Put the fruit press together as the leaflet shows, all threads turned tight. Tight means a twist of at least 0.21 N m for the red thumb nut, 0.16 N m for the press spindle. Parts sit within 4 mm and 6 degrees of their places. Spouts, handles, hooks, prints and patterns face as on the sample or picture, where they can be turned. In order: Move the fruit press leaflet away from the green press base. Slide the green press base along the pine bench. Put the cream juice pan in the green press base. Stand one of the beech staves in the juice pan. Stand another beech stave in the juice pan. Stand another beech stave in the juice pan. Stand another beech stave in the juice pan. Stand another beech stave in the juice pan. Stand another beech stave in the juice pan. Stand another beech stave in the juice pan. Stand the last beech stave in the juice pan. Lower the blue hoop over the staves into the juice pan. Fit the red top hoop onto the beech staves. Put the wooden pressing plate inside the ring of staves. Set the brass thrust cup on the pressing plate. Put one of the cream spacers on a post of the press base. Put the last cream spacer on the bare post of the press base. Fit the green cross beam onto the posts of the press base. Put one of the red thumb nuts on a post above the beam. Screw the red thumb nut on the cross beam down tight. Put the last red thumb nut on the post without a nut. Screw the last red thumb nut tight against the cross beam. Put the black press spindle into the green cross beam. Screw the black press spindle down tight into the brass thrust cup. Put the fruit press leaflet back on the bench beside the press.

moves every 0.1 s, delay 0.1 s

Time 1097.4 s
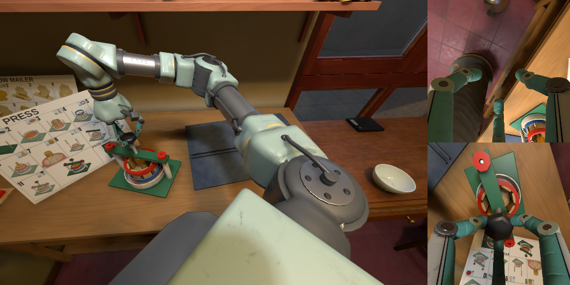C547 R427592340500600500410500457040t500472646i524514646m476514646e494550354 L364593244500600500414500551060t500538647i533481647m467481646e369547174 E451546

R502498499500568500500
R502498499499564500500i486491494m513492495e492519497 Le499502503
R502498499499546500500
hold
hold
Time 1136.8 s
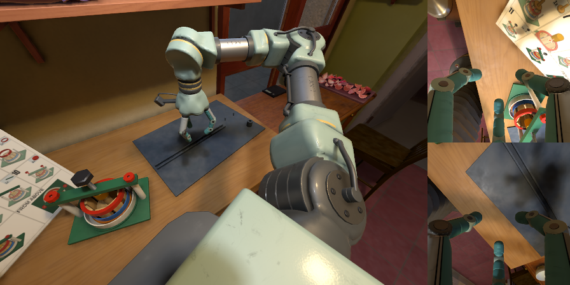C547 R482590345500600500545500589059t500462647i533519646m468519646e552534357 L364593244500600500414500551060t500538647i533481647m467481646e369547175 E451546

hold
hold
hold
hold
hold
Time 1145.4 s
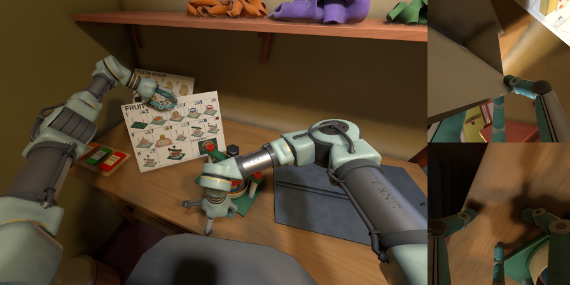C543 R499645307500600500538500592079t500452647i541524646m459524646e564562312 L451586406572564525467500594013t500518647i509493647m487493646e409560321 E508542

Li496504500m504502500
Li496504500m505503500
Lm505503500
Lm505503500
Lt500495498i493505495m506503496
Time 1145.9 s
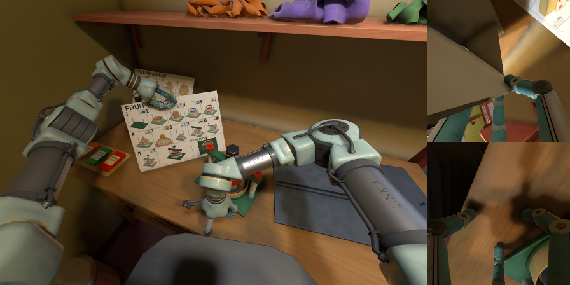C543 R499645307500600500538500593079t500452647i541524646m459524646e564562312 L451586406572564525467500594007t500519647i505496648m492496648e409560321 E508542

Lt500488494i484510488m515508489
Lt500481491i476514481m522512482
Lt500481490i476514480m523512482
hold
Lt500483491i478515481
hold
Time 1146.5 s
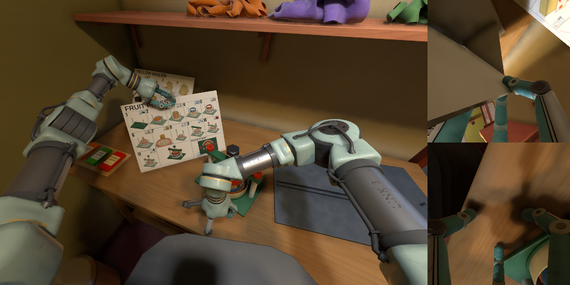C543 R499645306500600500538500593079t500452647i541524646m459524646e564562312 L451586406572564525467501594001t500515646i502497646m493501645e409560321 E508542

hold
L504495491
L506491485
L508487477
L509485472
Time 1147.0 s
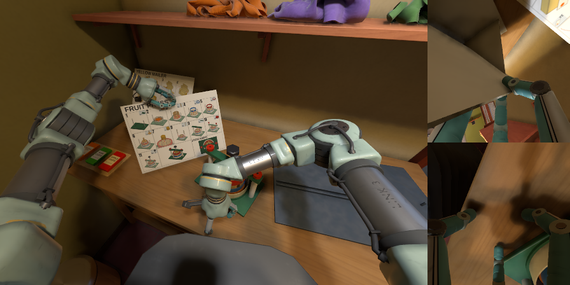C543 R499645306500600500538500592079t500452647i541524646m459524646e564562312 L452586404572564525467501594001t500515646i502497646m493501645e407561320 E508542

L511484468
L512485467
L513486467
L512487469e485509489
L509485477e493506494
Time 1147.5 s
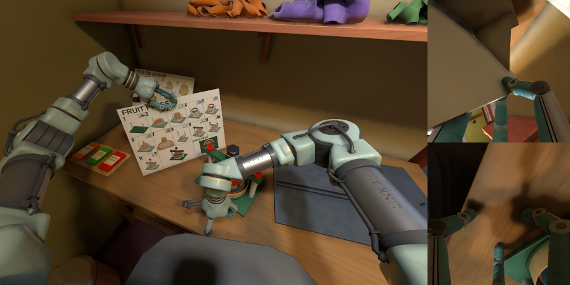C543 R499645307500600500538500593079t500452647i541524646m459524646e564562312 L456580393572565525467500594000t500514645i503497646m494501645e395565313 E508542

L504483487e499499499
L502482495500500500500
L500483498
L498483496500499500500
L495483492500497500500
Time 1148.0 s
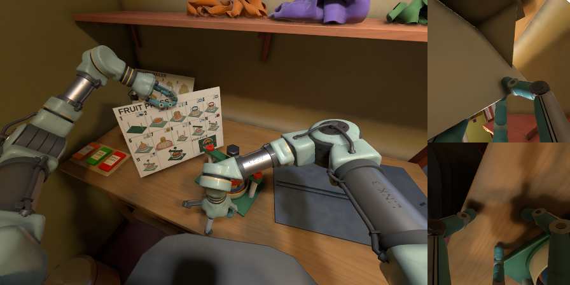C543 R499645307500600500538500592079t500452647i541524646m459524646e564562312 L458575387572565526466500594000t500513645i503497646m493501645e393565312 E508542

L491485485500495501500
L488487479500493501500
L486488476500493501500
L485487476500492501500
L480486475499490501500
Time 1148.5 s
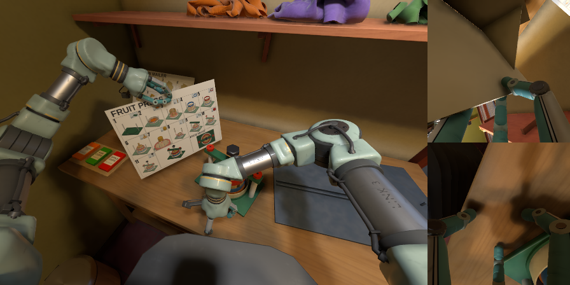C543 R499645306500600500538500593079t500452647i541524646m459524646e564562312 L454569382569565531460500592000t500513645i503497646m493501645e387564307 E508542

L474487475499488501500
L467492478500486501500
L463497482500486501500
L462503485500486500500
L464504486500486500500
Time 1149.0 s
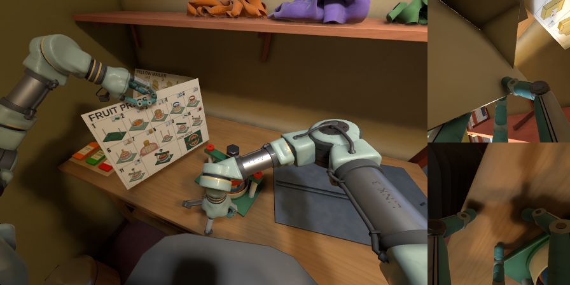C543 R499645307500600500538500592079t500452647i541524646m459524646e565562312 L442566374562566542444500583000t500513645i503497646m493501645e375563297 E508542

L467503487501487499500
L469501489501488500500
L472502494501490499500
L474503501501492499500
L479504504501493499500
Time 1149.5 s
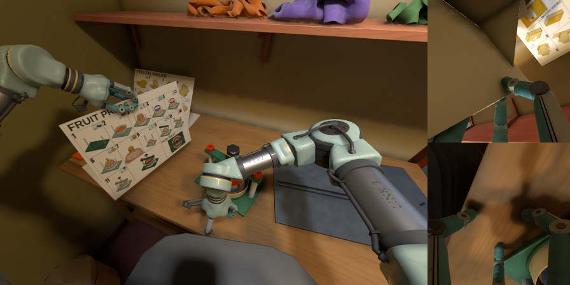C543 R499645307500600500538500592079t500452647i541524646m459524646e565562312 L427568370554566553430500571000t500513645i503497646m493501645e367564284 E508542

L482503503501494500500
L488501500501496500500
L492498497501497500500
hold
hold
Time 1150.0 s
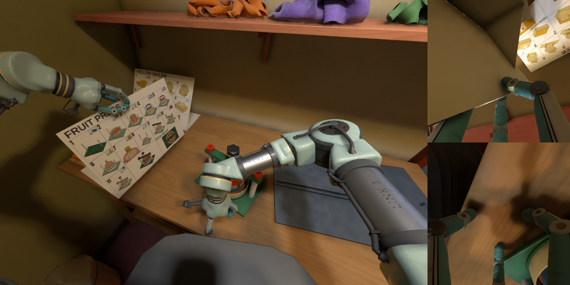C543 R499645307500600500538500592079t500452647i541524646m459524646e565562312 L420570371550564558424500565000t500513645i503497646m493501645e364564280 E508542

hold
hold
hold
hold
L501497499
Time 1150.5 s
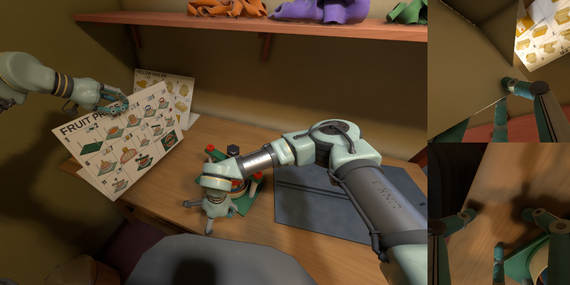C543 R499645307500600500538500592079t500452647i541524646m459524646e565562312 L419570371550564559424500565000t500513645i503497646m493501645e364564279 E508542

hold
hold
hold
R501499500
R503499504
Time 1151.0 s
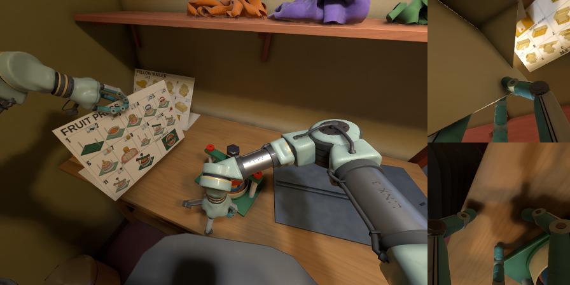C543 R499645307500600500538500592079t500452647i541524646m459524646e565562312 L419570371550564559424500565000t500513645i503497646m493501645e364564280 E508542

R505500509
R507501514500500501500
R508501516
R509501518
R509501518
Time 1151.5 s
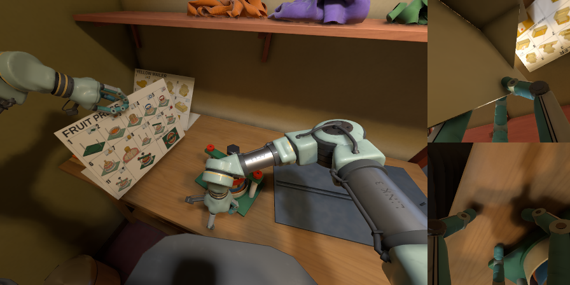C543 R501646311500600500538500593079t500452647i541524646m459523646e567562312 L419570371550564559424500565000t500513645i503497646m493501645e364564280 E508542

R510501522
R512501527m498511501
R515500535m498517502
R518501541m496525503 L502499501
R521502546m493534505
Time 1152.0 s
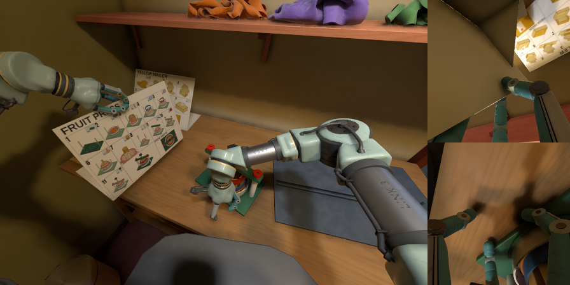C543 R504645319500600499539501592073t500452647i542523646m462499642e569561313 L419570372550564559424500565000t500513645i503497646m493501645e365564281 E508542

R524503551m490542506
R527502560i501514502m484549506
R502501503499500500500t500506500i496517503m483552507 B500500500
R498502494i496520503m481556505
Ri498521502m481558502
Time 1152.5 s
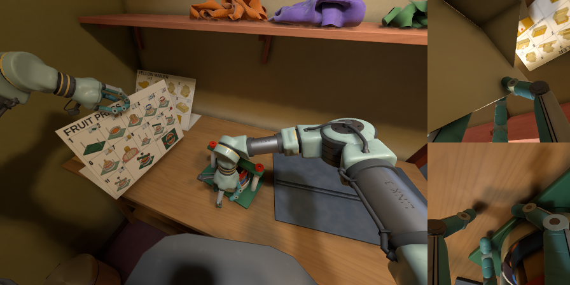C542 R508645331499600496540504592064t500453647i539507645m467493641e572561315 L420569373550564559424499565000t500513645i503497646m493501645e366564284 E508542

Ri499505500m481546498
R505505502502498501500i500497500m481544497
Ri500495500m481541497
Rm482541496
Ri500498499m483539495
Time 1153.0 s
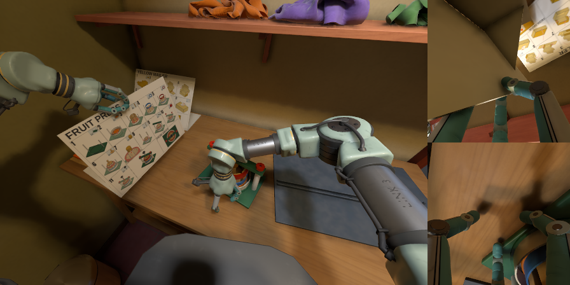C543 R505644323501600494541505591069t500458647i537523647m463520646e569560313 L420570372550564559424500565000t500513645i503497646m493501645e365564281 E508542

hold
hold
Rm485536495
Rm486534495
Rm488533495
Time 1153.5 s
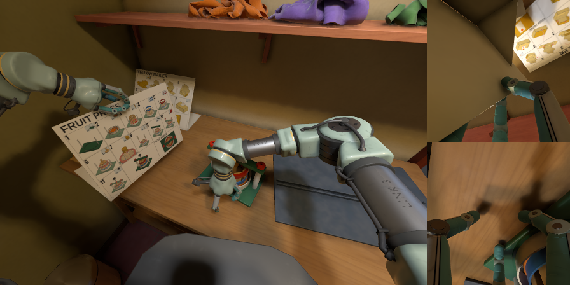C543 R505644323501600494541505591071t500458647i536521646m460524647e569560313 L420570372550564559424500565000t500513645i503497646m493501645e365564282 E508542

Rm489532496
Rm491530496
Rm492529497
Rm494527497
Rm496525497
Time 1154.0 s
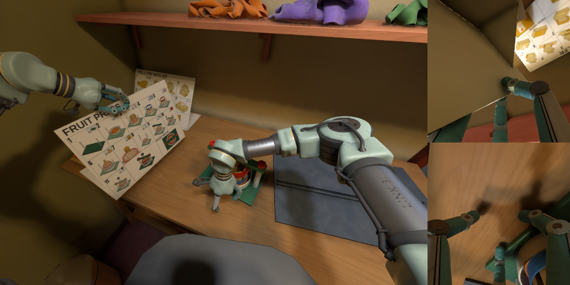C543 R505645323501600495541505591074t500458647i537521646m457527647e569560313 L420570372550564559424500565000t500513645i503497646m493501645e365564281 E508542

Rm498524497
Rm499522497
Rm501520497
Rm502518498
Rm503517498
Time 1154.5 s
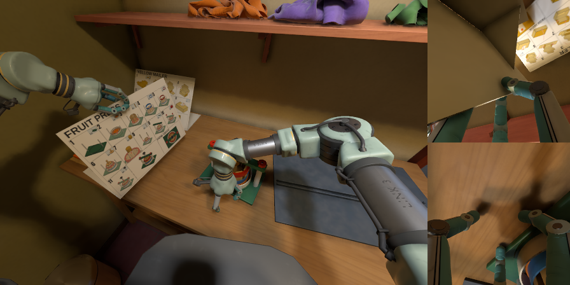C543 R505645324501600495541504591074t500458647i537521646m457529648e569560312 L419570372550564559424500565000t500513645i503497646m493501645e364564281 E508542

Rm504515498
Rm505514498
Rm506513498
Rm507512499
Rm507511499
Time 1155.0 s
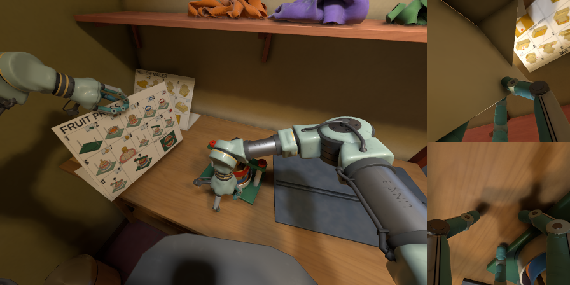C543 R505645324501600495541504591073t500458647i537521646m460529647e569560312 L419570372550564559424500565000t500513645i503497646m493501645e364564281 E508542

Rm507510499
Rt500498500i502501500m504510499
R501496501t500490500i509505500m495514498
R502490501t500481500i516509500m484518497
R502478501t500482500i516509500m479520497
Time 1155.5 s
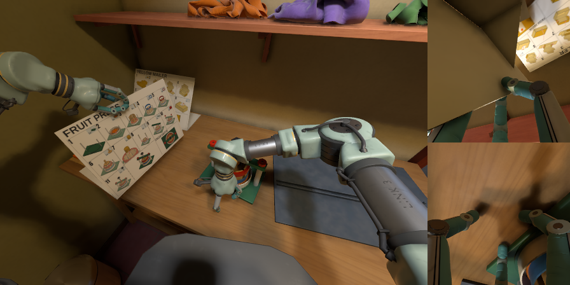C543 R505645324500600495540505591074t500455647i539522646m465529647e570561312 L419570372550564559424500565000t500513645i503497646m493501645e364564280 E508542

R503465502m477518496
R505457499501499500500m479517496
R506457492501499500500m492499499
R508470482502499500500t500499500m503489502
R512488475502499500500m506486503
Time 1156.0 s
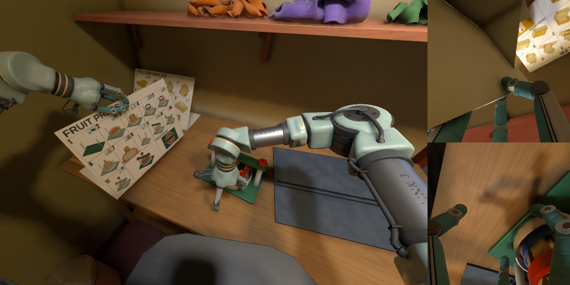C543 R506632323499600496539504592118t500438647i554531646m440547644e572551311 L419570371549564559424500565000t500513645i503497646m493501645e364564279 E508542

R511509480502498500500m504489502
R506524495503498500500
R499533512503498500500
R494536522503499500500
R493533521503499501500
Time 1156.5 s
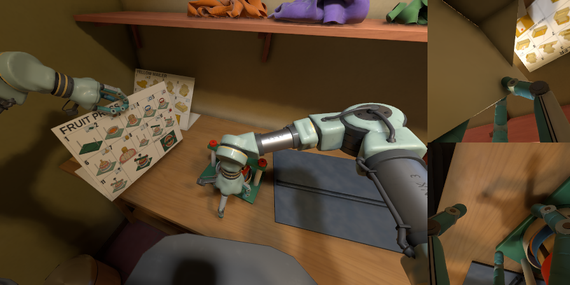C543 R509635319500600499537501593110t500437647i554531646m445532647e575552310 L419570371549564559424500565000t500513645i503497646m493501645e364564280 E508542

R496527511
R500517503
R502515499m504502502
Rm506502503
Rm507501503
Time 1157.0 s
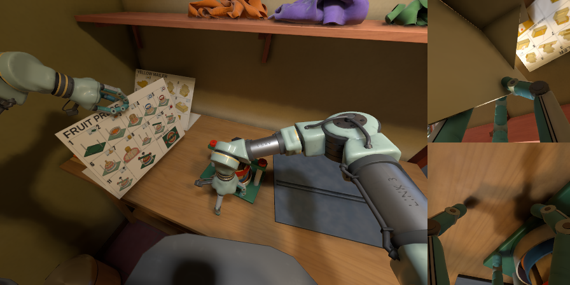C543 R507643326502600503537496593112t500437647i554531646m441531644e570557313 L419570372550564559424499565000t500513645i503497646m493501645e364564281 E508542

Rm508501504
hold
R504509502498499507500m509502505
R506507506497499508500m510503505
R508506512496500509500
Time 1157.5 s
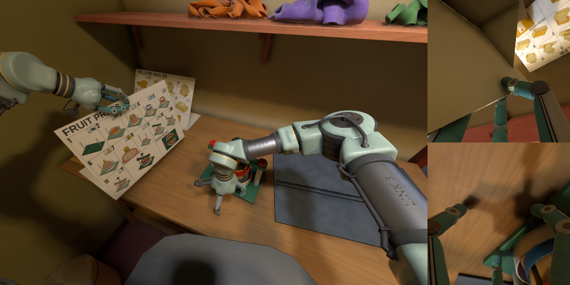C543 R507643326504600503537496593111t500437647i554531646m442530645e569557313 L420570372550564559424500565000t500513645i503497646m493501645e365564281 E508542

R510506517496500510500
R512506523497500510500m509506503
R515505530i501505500
R518504536i502509500m509507503
R519504539i501512500m508509502
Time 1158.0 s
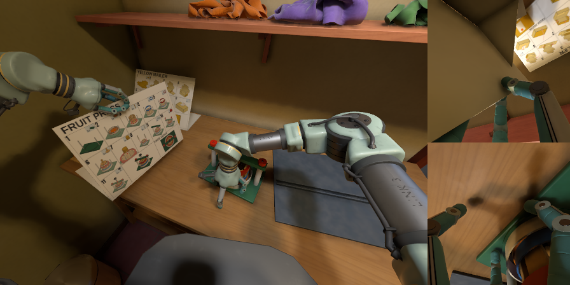C543 R510642332500600499538501592105t500437647i554522647m444525647e572557313 L419570372550564559424500565000t500513645i503497646m493501645e365564282 E508542

R520503543i502511500m507514502
R522503548502500504500i501520500m507523501
R523502551i502528501m506533501
R502501503500500500500t500503500i502534501m507539501
R500502499499500500500t500506500i497534501m510540500
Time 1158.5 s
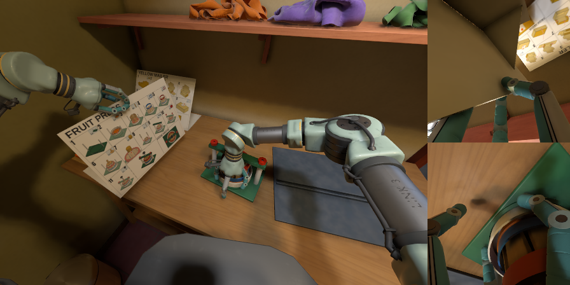C542 R514642343497600495537506593101t500437647i557506645m445504646e573559315 L420569373550564559424499565000t500513645i503497646m493501645e365564284 E508542

Rt500505500i495534499m510541498
Ri491520498m511530496
R504503504501499501500i488517499m512528497
Ri486516500m513528497
Ri483515500m514526497
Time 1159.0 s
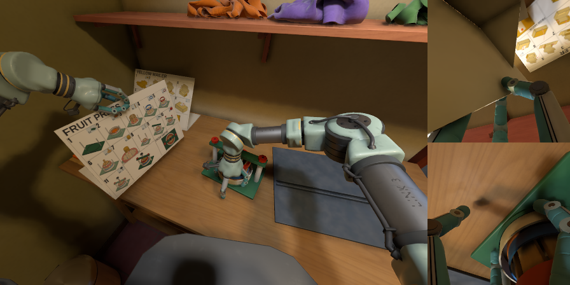C543 R512642338497600492538508592109t500442647i561531645m444526646e572558312 L419570372549564559424500565000t500513645i503497646m493501645e364564281 E508542

Ri480513500m516526497
R506502508i478511500m517524497
Ri476509500m519523497
Ri475507500m521523497
Ri473505500m522522497
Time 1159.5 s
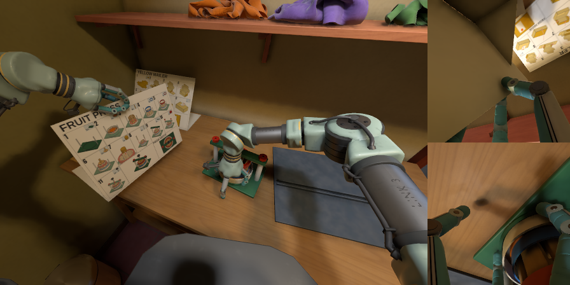C543 R512642338497600492538508592112t500442647i560536644m443531645e572558312 L419570372550564559424500565000t500513645i503497646m493501645e365564282 E508542

Ri471504500m524521497
Ri469502500m525520497
Ri467500500m526519497
Ri466499500m528519497
Ri464498500m529518497
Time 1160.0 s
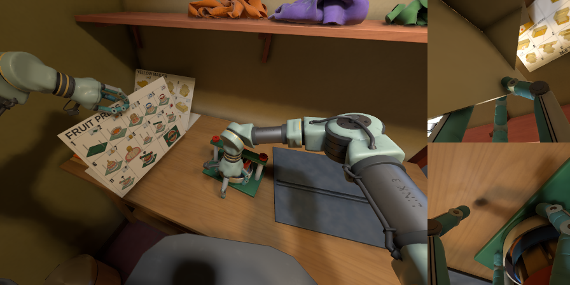C543 R512642339497600493538508592112t500442647i559536645m443532645e572558312 L419570372550564559424500565000t500513645i503497646m493501645e365564281 E508542

Ri463497499m531517497
Ri463497498m532515497
Ri463496498m534514497
Ri462495497m535513497
Ri461494497m537512496
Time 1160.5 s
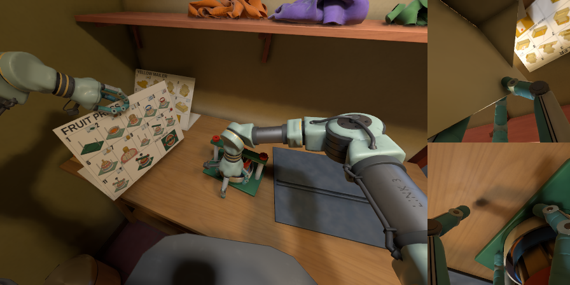C543 R512641339497600493538508592110t500442647i556534646m443534646e572558312 L419570372550564559424500565000t500513645i503497646m493501645e364564281 E508542

Ri460494496m538511496
Ri459493496m539509496
Ri458492495m540509495
Ri474501496m536507495
Ri478503496m535507494
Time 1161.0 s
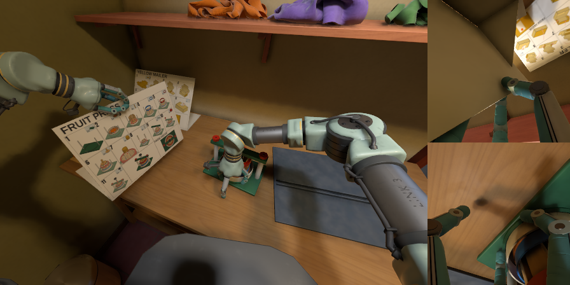C543 R512641339497600493538507592093t500442647i539523646m450534647e572558312 L419570372550564559424499565000t500513645i503497646m493501645e364564281 E508542

Ri482505497
Ri496511500m530508494
Ri503514502m527506496
Ri508516503m526505496
Ri513518503m524504497
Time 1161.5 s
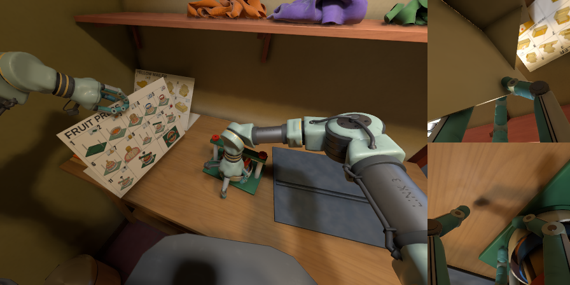C543 R513642339498600492539508592079t500442647i525518643m457533646e572558312 L419570372550564559424499565000t500513645i503497646m493501645e364564281 E508542

Ri517520503m521504497
Ri521521502m518505498
Ri522522500m516504498
Ri522522499m513504499
Ri522521498m511504499
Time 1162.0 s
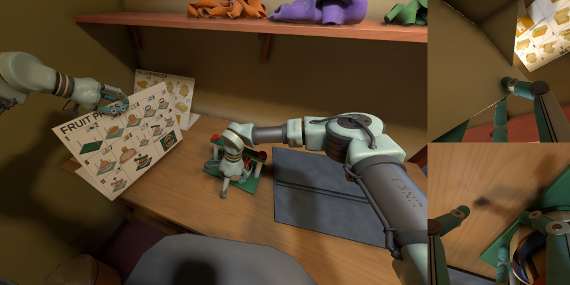C543 R512641339498600493538508592085t500442647i537524647m462532646e572558312 L419570372549564559424500565000t500513645i503497646m493501645e364564281 E508542

Ri519520497m509504499
Ri515517496m507504499
Ri506510498m505505500
Ri500506499m503505500
Ri496502500m501505500
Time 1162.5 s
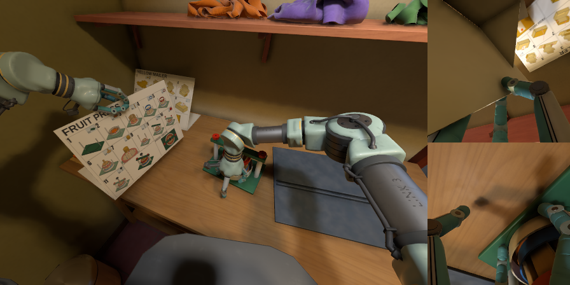C543 R512642339498600493538507592104t500442647i562539645m461531646e572557312 L419570372550564559424500565000t500513645i503497646m493501645e364564281 E508542

Ri493500501m499505501
R501500499i491498501m497505501
R499498495i490497502m496506501
R498492489i489495501m496508500
R496486483501500501500i490495501m495507500
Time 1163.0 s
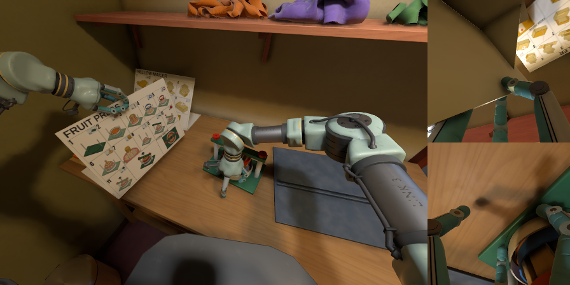C543 R512641339498600494537507593102t500443647i556538645m459531647e572557311 L419570372550564559424500565000t500513645i503497646m493501645e364564280 E508542

R493477477504501500500i495493501m493500500
R490472472506501499500i500494501m494494500
R492467471506498498500m496492500
R499463474505492499500
R510460478503484499500
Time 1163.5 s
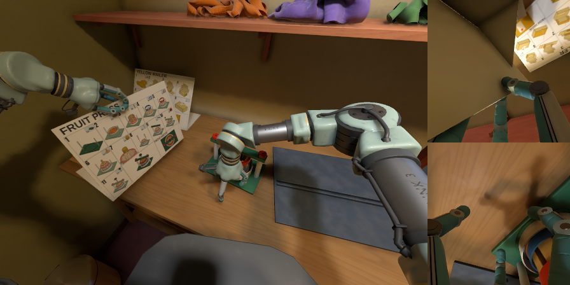C543 R509633330498600499538502593099t500442647i549529647m451532647e573550310 L419570371550564559424500565000t500513645i503497646m493501645e364564279 E508542

R519459482501478500500
R523459484500475500500
R522461485500476500500
R518467487500480500500
R514475489500485499500
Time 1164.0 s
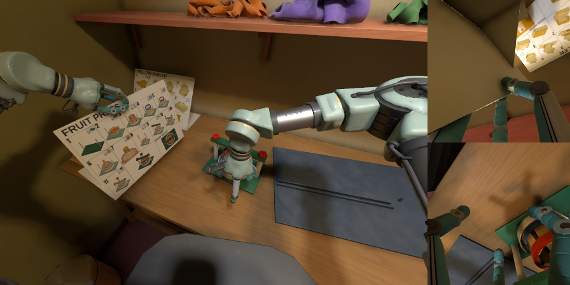C543 R515617323499600502509498600099t500442647i550529647m450529647e581536306 L419570371550564559424500565000t500513645i503497646m493501645e364564279 E508542

R509484493499490499500
hold
hold
hold
hold
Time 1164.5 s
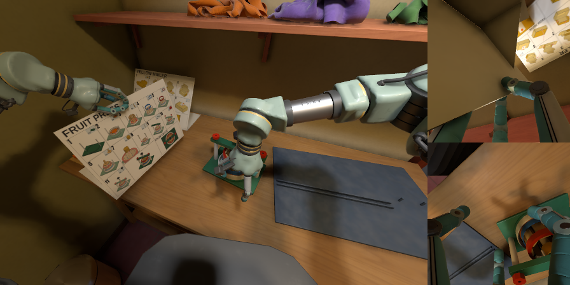C543 R519610320499600501494499600099t500442647i550529647m450529647e585531303 L419570371550564559424500565000t500513645i503497646m493501645e364564280 E508542

hold
hold
hold
R500499498
hold
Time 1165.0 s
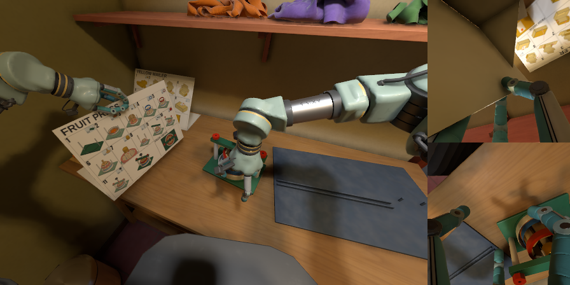C543 R519610320499600501495499600099t500442647i550529647m450529647e585531303 L419570371550564559424500565000t500513645i503497646m493501645e364564280 E508542

hold
R501499498
hold
hold
R498501504503500499500t500505500i496498500m504497500
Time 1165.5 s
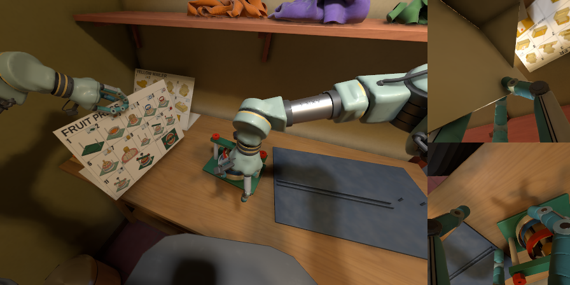C543 R518610320499600501495499600099t500442647i550529647m450529647e585531303 L419570371550564559424500565000t500513645i503497646m493501645e364564280 E508542

R494504511506500498500t500501500i499499500m501499500
R488508522511499496500t500509500i489493500m511493500
R483512532516499494500t500501500i498499500m502498500
R477515542521499492500t500502500i496498500m504498500
R475517547523499491500t500501500i499499500m501499500
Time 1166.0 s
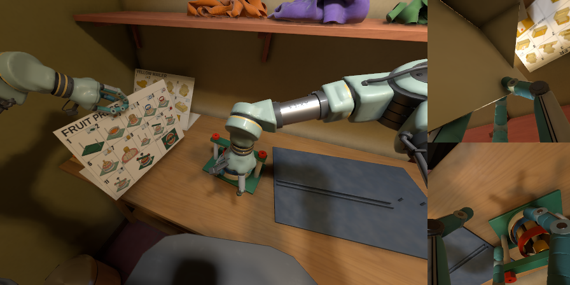C543 R515613327503599511494489599084t500449647i543525647m457525647e578530306 L419570371549564559424500565000t500513645i503497646m493501645e364564280 E508542

R476518545522499491500t500503500
R482519540519499493500i496497499m505497499
R492518529513499496500t500516498i480489496m520488496
R501516519t500502500i499500500m500501500
R505511509i504503501m495503501
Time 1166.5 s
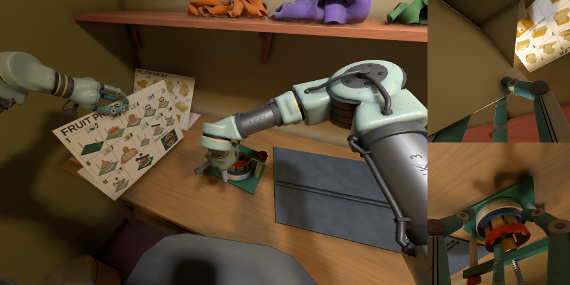C543 R507621346514591538490463592072t500453647i538521646m463521646e560533310 L419570371550564559424500565000t500513645i503497646m493501645e364564279 E508542

Ri510506501
R502501500500500500500
hold
hold
hold
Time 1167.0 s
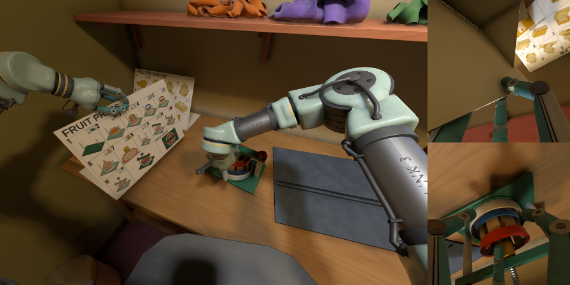C543 R507624349514591540489461592080t500452647i541524646m459524647e559536311 L419570371550564559424500565000t500513645i503497646m493501645e364564279 E508542

R501500498
R501502498
R501503498
R500503498500501499500
hold
